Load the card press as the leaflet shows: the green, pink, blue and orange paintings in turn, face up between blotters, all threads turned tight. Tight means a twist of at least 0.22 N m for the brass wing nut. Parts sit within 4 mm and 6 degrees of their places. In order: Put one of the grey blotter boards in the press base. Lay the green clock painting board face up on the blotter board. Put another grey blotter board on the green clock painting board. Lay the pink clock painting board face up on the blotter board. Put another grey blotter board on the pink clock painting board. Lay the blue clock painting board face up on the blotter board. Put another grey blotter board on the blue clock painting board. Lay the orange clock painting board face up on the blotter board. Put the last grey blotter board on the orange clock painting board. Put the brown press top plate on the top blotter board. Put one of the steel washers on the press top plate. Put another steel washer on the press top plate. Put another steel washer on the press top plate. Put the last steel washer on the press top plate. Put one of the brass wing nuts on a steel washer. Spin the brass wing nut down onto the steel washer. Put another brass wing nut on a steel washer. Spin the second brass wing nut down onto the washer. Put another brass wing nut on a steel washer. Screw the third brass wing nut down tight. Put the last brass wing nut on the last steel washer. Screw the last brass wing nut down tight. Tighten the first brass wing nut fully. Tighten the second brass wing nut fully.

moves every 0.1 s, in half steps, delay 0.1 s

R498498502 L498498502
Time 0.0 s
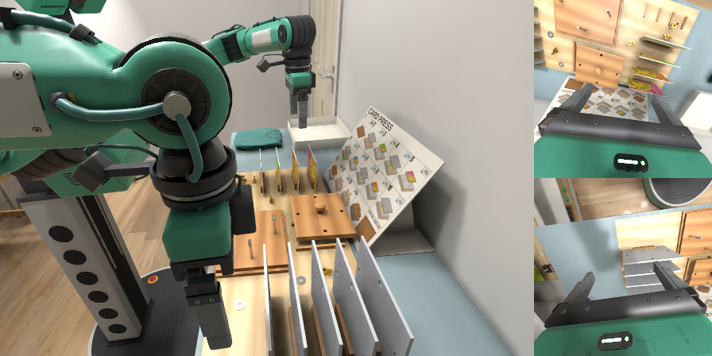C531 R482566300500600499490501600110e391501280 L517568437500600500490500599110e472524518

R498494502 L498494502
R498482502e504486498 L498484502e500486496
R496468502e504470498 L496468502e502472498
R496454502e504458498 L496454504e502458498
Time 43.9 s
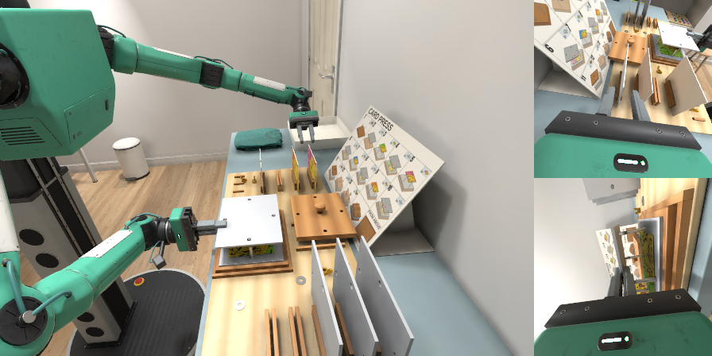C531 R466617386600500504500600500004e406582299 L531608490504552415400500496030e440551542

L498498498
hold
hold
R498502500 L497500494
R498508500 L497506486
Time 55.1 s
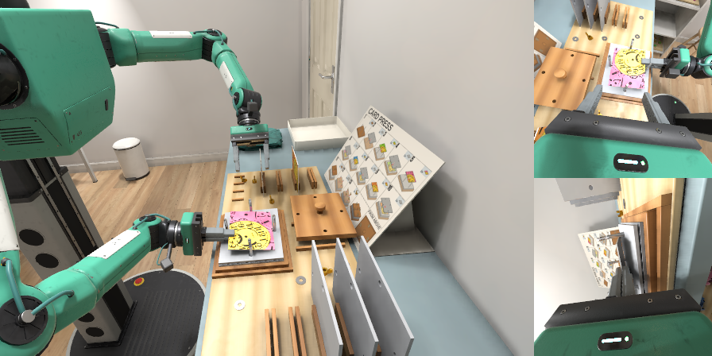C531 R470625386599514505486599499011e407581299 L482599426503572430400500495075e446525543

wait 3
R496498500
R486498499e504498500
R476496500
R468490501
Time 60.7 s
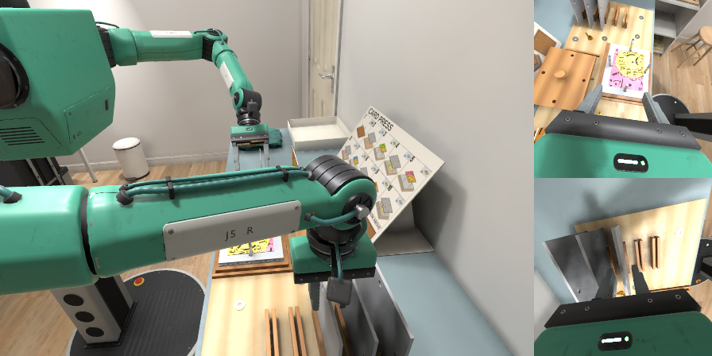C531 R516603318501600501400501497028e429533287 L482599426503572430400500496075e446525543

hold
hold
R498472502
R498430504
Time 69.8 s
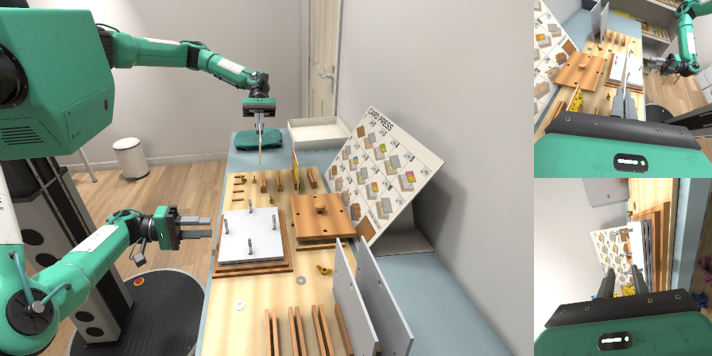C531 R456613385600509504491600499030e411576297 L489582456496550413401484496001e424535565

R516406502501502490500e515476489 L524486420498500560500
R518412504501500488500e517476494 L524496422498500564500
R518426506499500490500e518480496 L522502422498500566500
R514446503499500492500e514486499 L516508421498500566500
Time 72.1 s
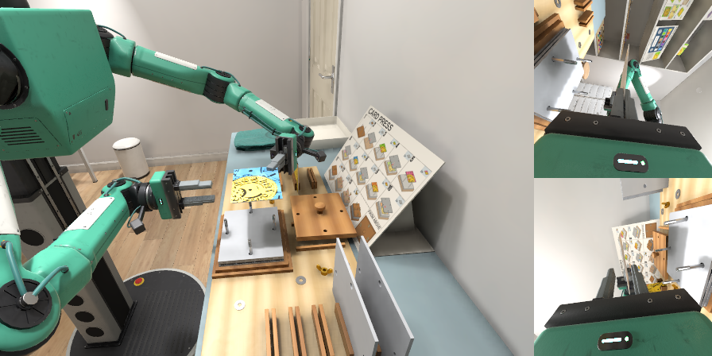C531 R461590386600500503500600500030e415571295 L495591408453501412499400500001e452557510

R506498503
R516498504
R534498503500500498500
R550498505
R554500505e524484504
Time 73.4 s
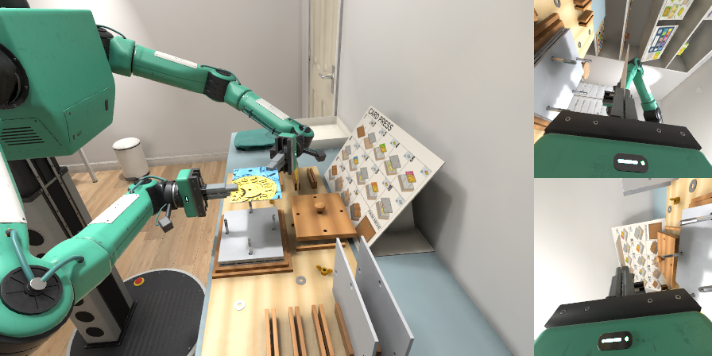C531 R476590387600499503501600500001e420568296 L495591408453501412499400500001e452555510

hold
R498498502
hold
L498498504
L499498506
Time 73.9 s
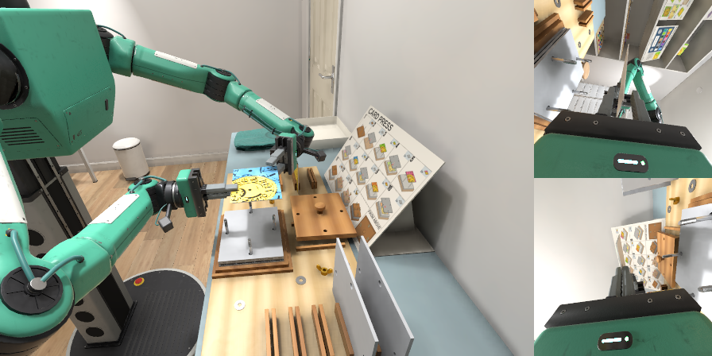C531 R476591387600499503501600500001e420568296 L495590408453501412499400500030e452555510

R498500502 L504498516
R496506502 L509498529500500496540
R492520501 L507502537504502484540
R488532501500498500500 L500504538505504472540
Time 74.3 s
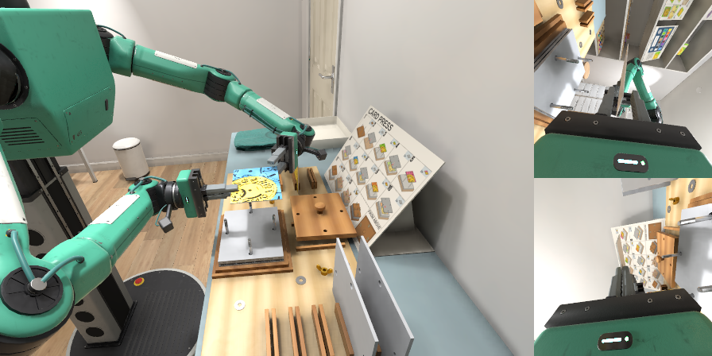C531 R476592387600499503501600500001e420568297 L497591412453502412497400499043e452554512

R486546501 L489506533508506457521
R484556498500498500500 L477508526509508445500
R482560498e493518509 L472512519512510439500
R482560498500498500500e495516512 L470512517512510435500
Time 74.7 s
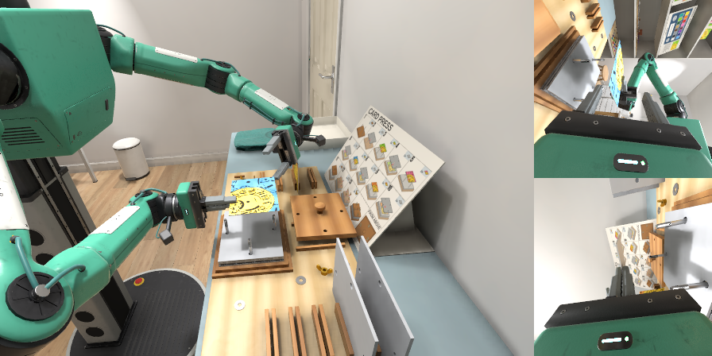C531 R474601387600499505501600500001e418572297 L495592417453520414469405495075e452549519

R484554500e495518512 L472510517512510435500
R486542501 L472512517512510435500
R490528501 L474510518512510435500
R494514499 L476508518512508435500
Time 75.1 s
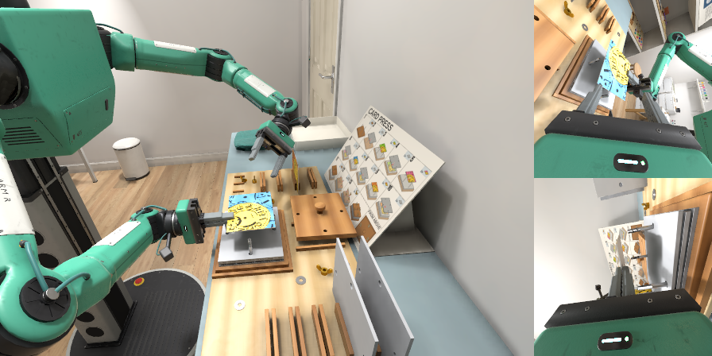C531 R471612387600499506501600500001e416575300 L489595421463548420429430491075e450540530

L476508516512508435500e490446539
R498500500 L476508516512510437500e493444529
L481506514511510443500e496444520
L483504512511508451500e499442512
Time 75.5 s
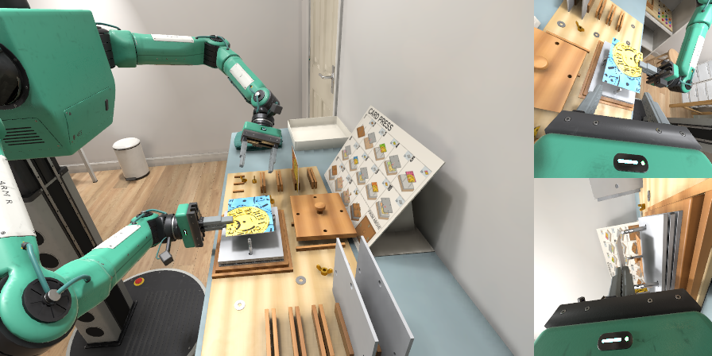C531 R470614387600499506501600500001e416576300 L484598424489568428403477493075e448526540

L487502511507504465500e502454502
L491498507504502478500e502472498
L496498504501502490500e502490496
L496500502
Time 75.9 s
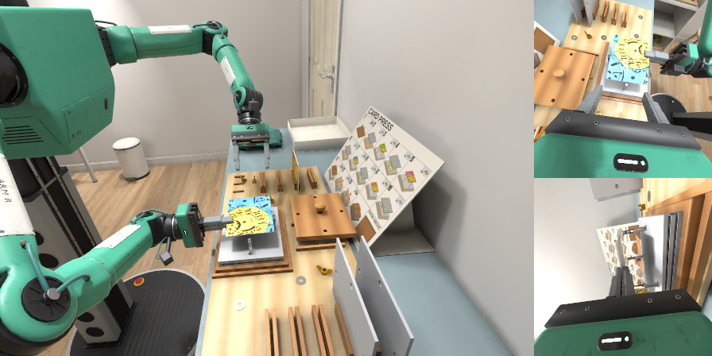C531 R470615387600499506501600500001e416576300 L482598426503572431400501496075e448518541

L498498500500500500500
hold
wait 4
L498500500
hold
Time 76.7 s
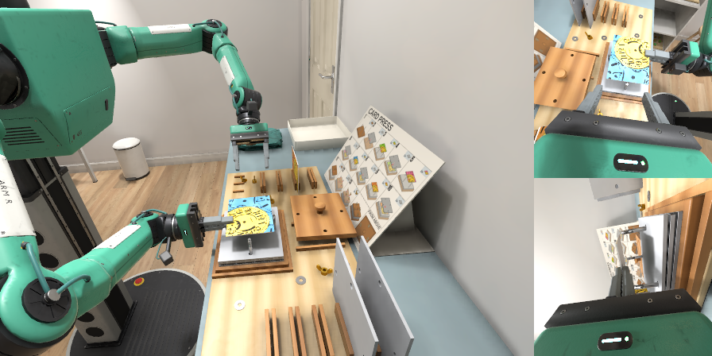C531 R470614387600499505501600500001e416576300 L482598426503572431400501496075e448518541

hold
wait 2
R496502500
R496506498500500502500
R496512498
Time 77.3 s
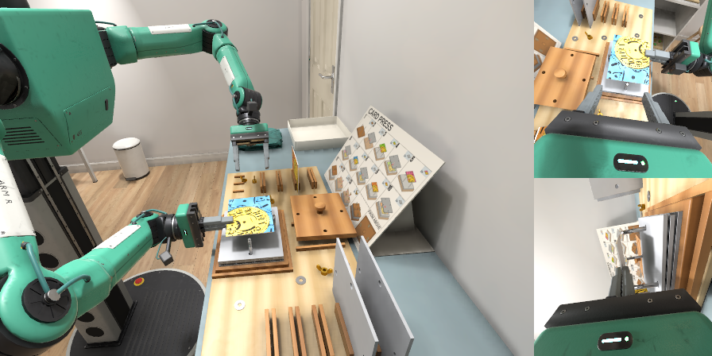C531 R470615386600500505500600500001e415576300 L482598426503572431400501496075e448518541

R498518500500500504500
R498524500499500508500
R498526500499500514500
R498526500498498516500
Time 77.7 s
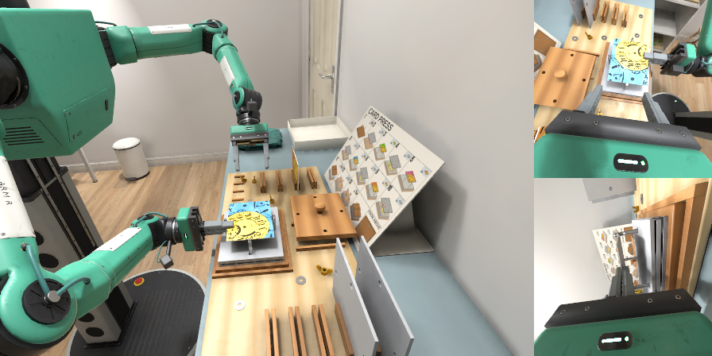C531 R470619386600503505497600500001e415577300 L482598426503572431400501496075e448518541

R498520502498498516500e506492499
R498512502499500512500e508494501
R498506500
R498502500500500504512
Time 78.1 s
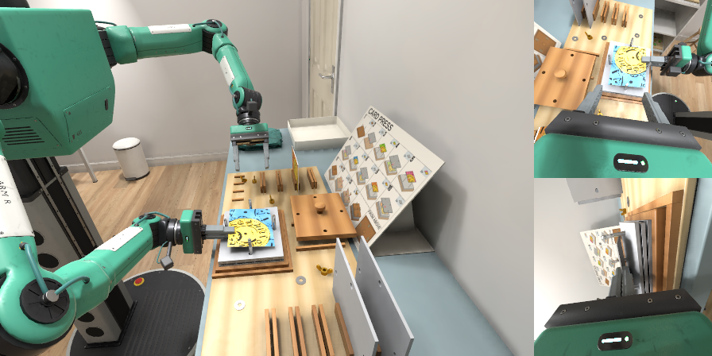C531 R470623386599514506486599499001e415576300 L482598426503572431400501496075e448518541

hold
R498498500500500500500
R498498500
hold
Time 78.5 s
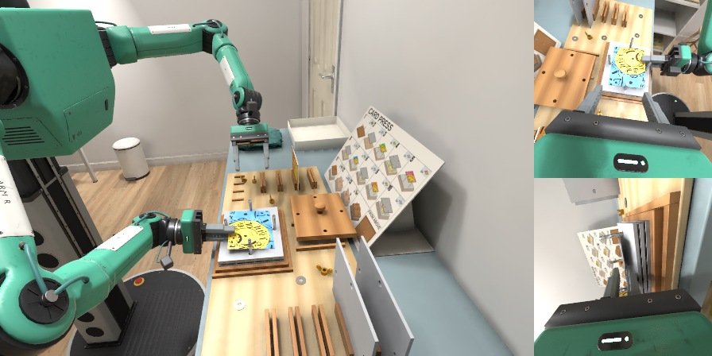C531 R470624386599515506485599499013e415576300 L482598426503572431400501496075e448518541

hold
R494498501
R486498501
R476498500
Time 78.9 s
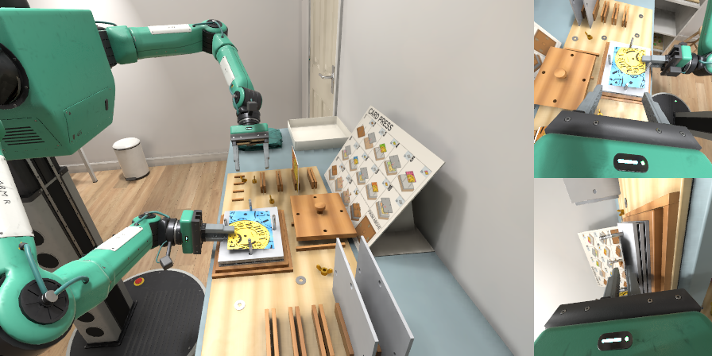C531 R469624386599515506485599499013e415576300 L482598426503572431400501496075e448518541

R466492499
R462484498
R470464499500502498500e497494492
R486446497500502498519e505484488
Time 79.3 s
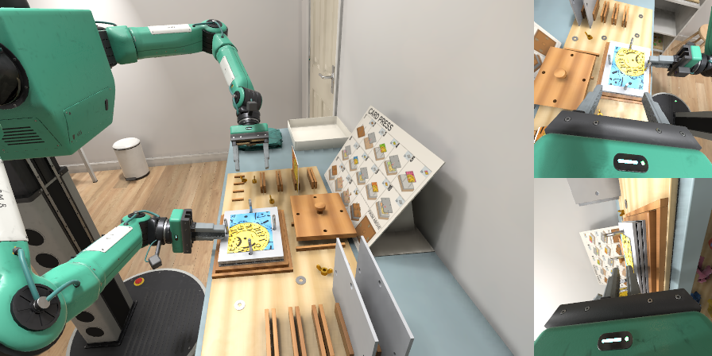C531 R463621386599515506485599499013e413577298 L482598426503572431400501496075e448518541

R511434489500502502500e510468479
R534434477499502510500e511450467 L498498500
R556446465498502518500e512434459
R571460455500500526500e511420453
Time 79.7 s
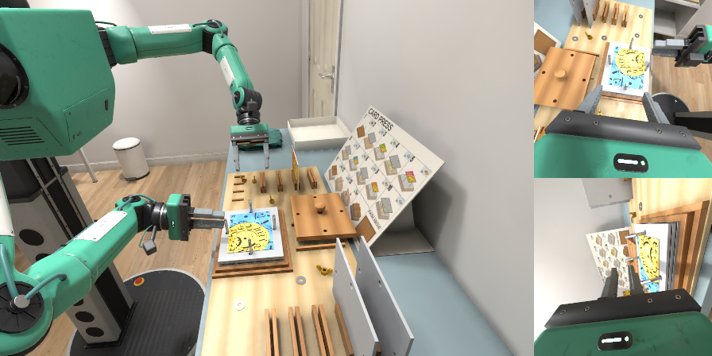C531 R467609382598520504480598499030e414570294 L482598426503572431400501496075e448518541

R575468449499500532500
R575470447499500534500
R571470447497500534500
R568468444497500532500
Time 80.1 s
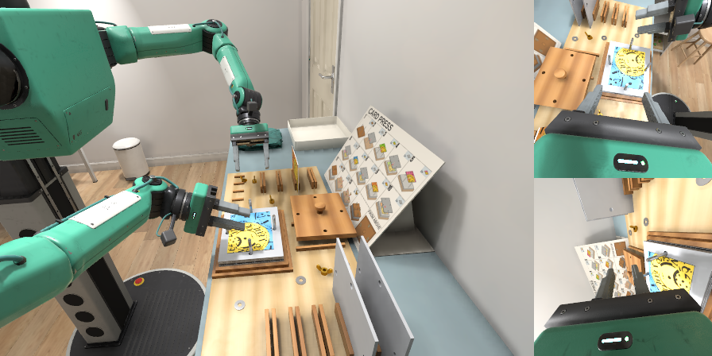C531 R483602371591542503458591498032e415554284 L482598426503572431400501496075e448518541

R563466446499500532500
R559464445499500534500
R557462445499500534500
R553460445499500534500
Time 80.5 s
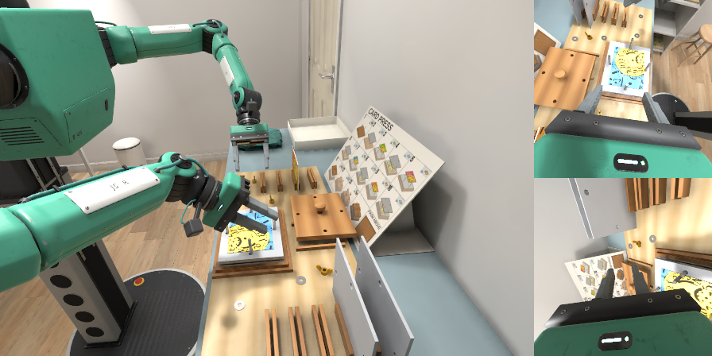C531 R498594358577564503436577497032e414536278 L482598426503572431400501496075e448518541

R551456445499500534500e512442497
R550456444499500536500
R550466440498502538500
R548480434498502542500
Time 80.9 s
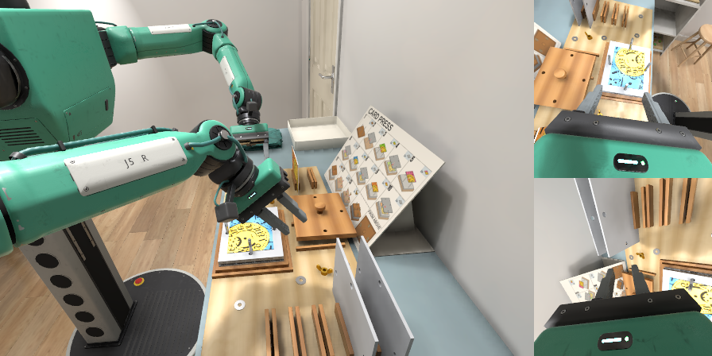C531 R508587347560580502420560496032e415527277 L482598426503572431400501496075e448518541

R553498427497500548500
R556514421497500552500
R556524421497500554500
R549524424497500552500
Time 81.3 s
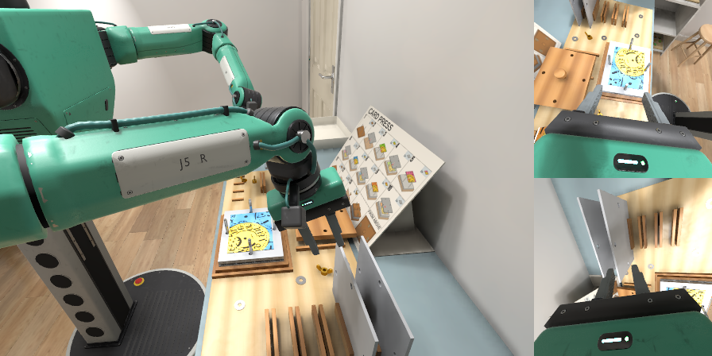C531 R521589329524597501403524496032e427523284 L482598426503572431400501496075e448518541

R540518440498500542500
R528512456497500530500
R512506475496500516500
R501500490
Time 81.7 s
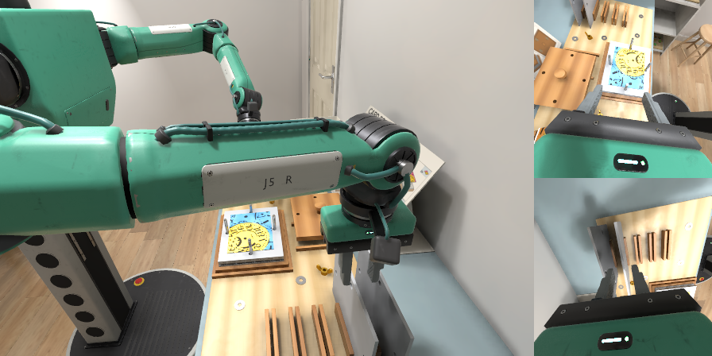C531 R528592319501600501400501496032e437524293 L482598426503572431400501496075e448518541

R496498496
R498498500
hold
hold
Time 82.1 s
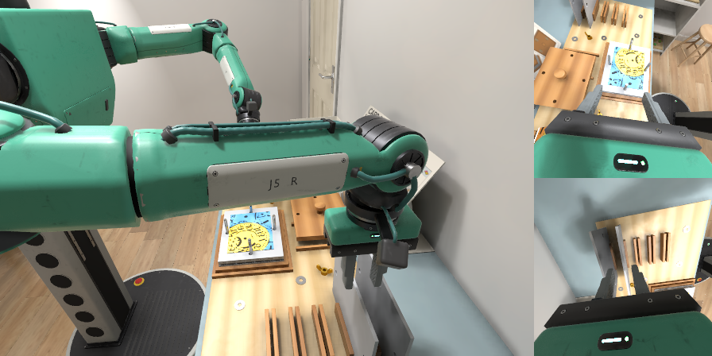C531 R528592318500600500400500496032e439524294 L482598426503572431400501496075e448518541

R498504502
R496512502500502500500
R496528502
R496538502e513516513
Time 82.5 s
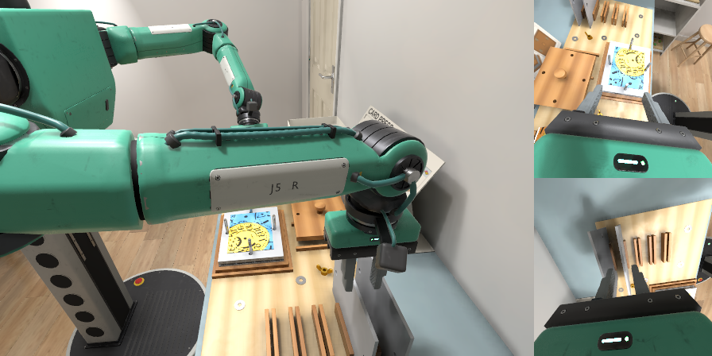C531 R528595318500600500400500497032e439525295 L482598426503572431400501496075e448518541

R496542502e513514513
R496534502500500500500
R496522502
R498510502500500500468
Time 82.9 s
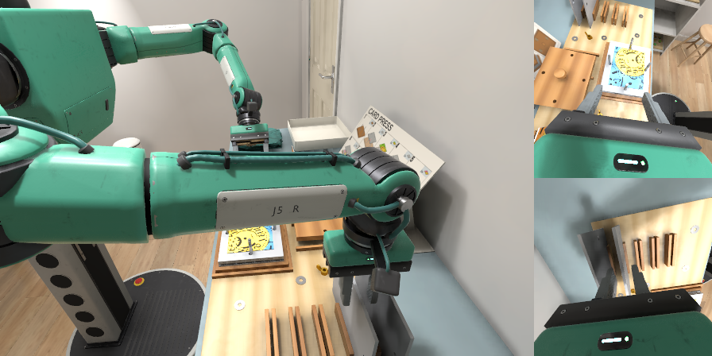C531 R528603318500600500400500497032e440528296 L482598426503572431400501496075e448518541

hold
hold
hold
R498488502
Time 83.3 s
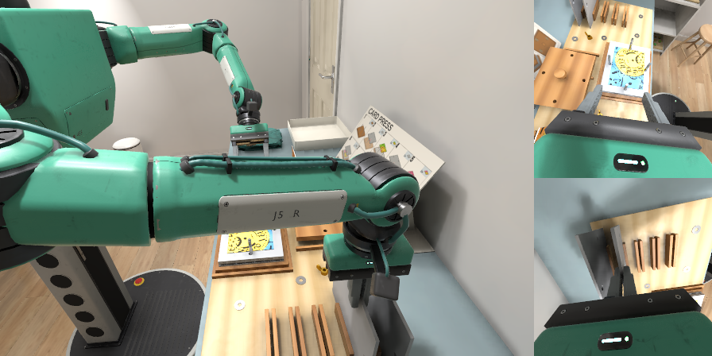C531 R528604318500600500400500497004e440528296 L482598426503572431400501496075e448518541

R498452502
R495412508
R491402527500500496500
R487416553501500492500
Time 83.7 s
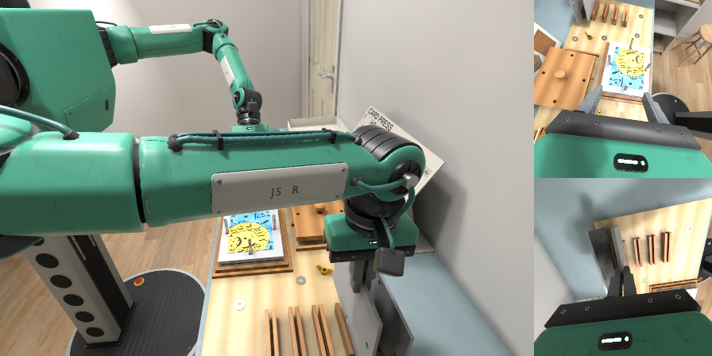C531 R528592319500600500400500497004e439525295 L482598426503572431400501496075e448518541

R480442582501500488500e498474496
R473462612502500484500
R469474632500500482500
R469480638502500480500
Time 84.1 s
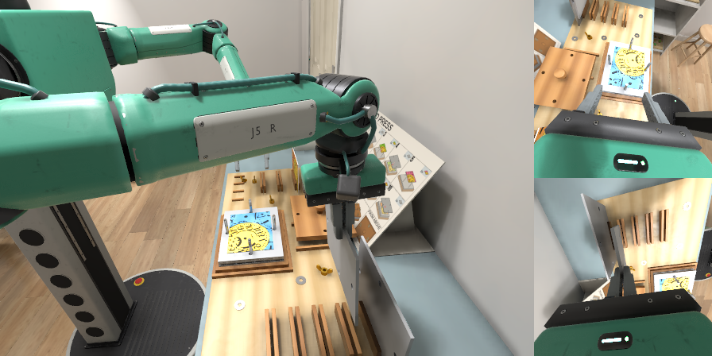C531 R524581338511599500401511497004e437519292 L482598426503572431400501496075e448518541

R465486631502500476500e515500515
R461492619503500472500e513500513
R457498596501500464500e502506502
R453508574502500456500e491516491
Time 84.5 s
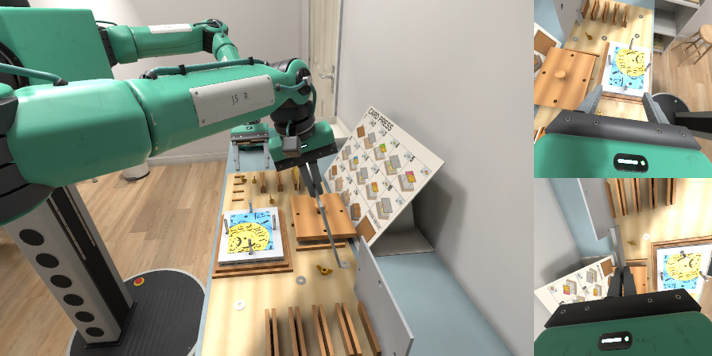C531 R517579364529596500404529497004e439519295 L482598426503572431400501496075e448517541

R453516552503498450500
R452526538503498446500
R451532533503498444500
R447540533501500444500
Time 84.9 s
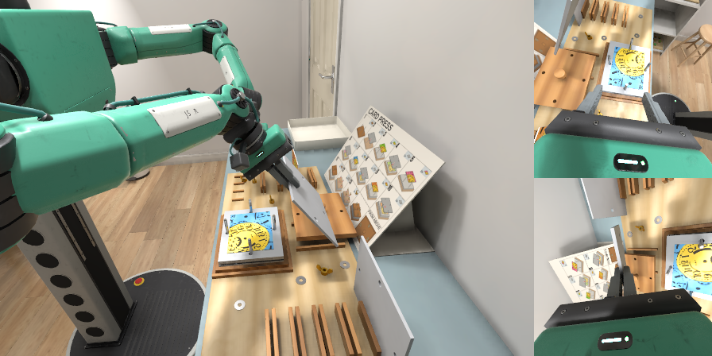C531 R508584375562578502422562498004e436524291 L482598426503572431400501496075e448518541

R435546532501500444500
R419552528502500442500
R399556525502498442500e474602516
R390560520501500444500e472608523
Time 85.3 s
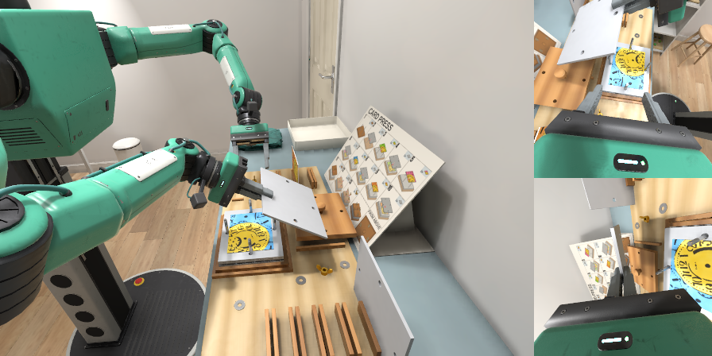C531 R490596381591542503458591498004e430546292 L482598426503572431400501496075e448518541

R392562518503500446500e473606532
R402564517503500450500e476600540
R424554515500500460500e482580540
R447544513501500472500e489558535
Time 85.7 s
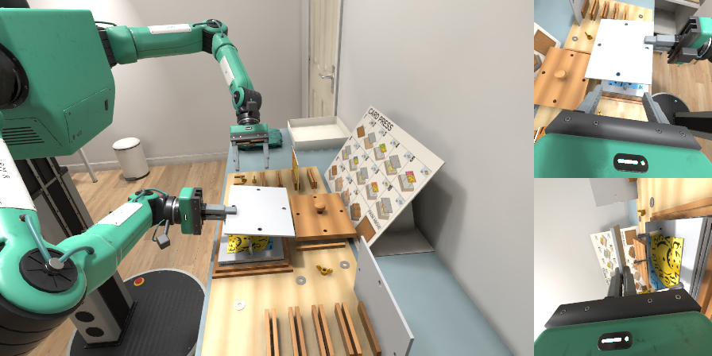C531 R471607385599512503488599500004e426563297 L482598426503572431400501496075e448518541

R471530507500500484500e494536524
R487520505499500492500
R496510502
R498502502500500498500
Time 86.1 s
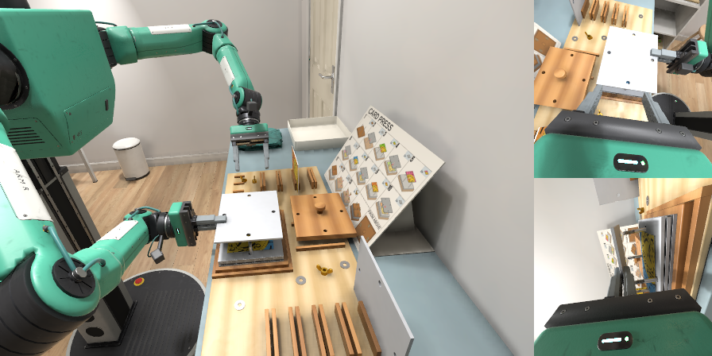C531 R466614386600501503499600500004e424572303 L482598426503572431400501496075e448518541

hold
R498498500
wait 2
L505498511498500500460
R498500500 L514496525496500500460
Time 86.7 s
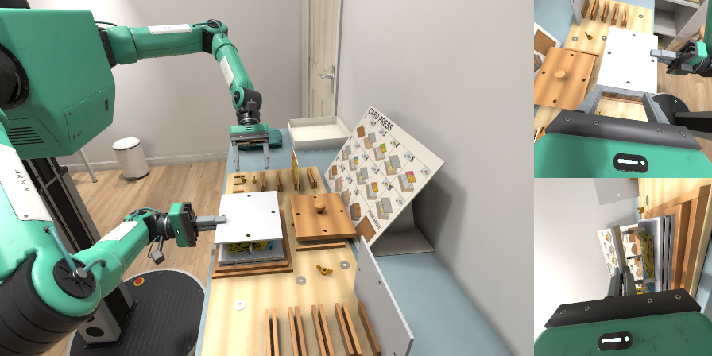C531 R466614386600501503499600500004e423572303 L482598426503572431400501496075e447519542

R500502502 L528494547492500499460
R500502502500500498500 L542492566490500499500
R498504502 L554492586486500499500
R498506502 L561488596484500498500
